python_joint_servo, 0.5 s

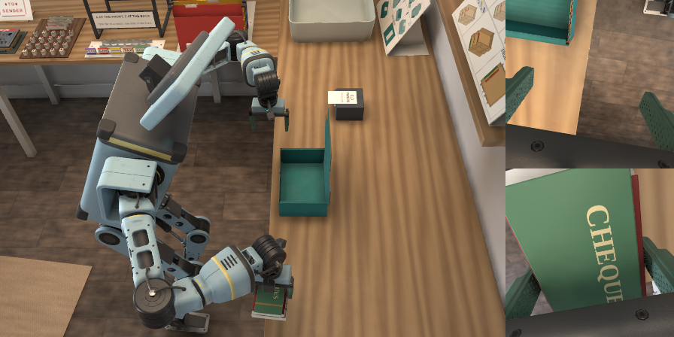R joints 106 76 -85 113 86 -87 -48, 435 -408 901, 0 0 -100, 100 -9 0, 95. L joints 100 56 -72 127 85 -99 -24, 402 236 933, 1 1 -100, -100 7 -1, 110. Torso joints 412. Base. Camera 521 -1133 2265, -10 66 -75, 100 7 -7
right.servo_j([1.854, 1.319, -1.482, 1.964, 1.498, -1.517, -0.834])
right.gripper.move(0.095)
left.servo_j([1.744, 0.970, -1.259, 2.224, 1.477, -1.730, -0.416])
left.gripper.move(0.110)
torso.move(0.412)
base.move(0.000, 0.000, 0.000)

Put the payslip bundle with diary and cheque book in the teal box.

right.servo_j([1.872, 1.032, -1.492, 2.002, 1.473, -1.563, -0.539])
right.gripper.move(0.085)
left.servo_j([1.744, 0.971, -1.258, 2.225, 1.477, -1.730, -0.416])
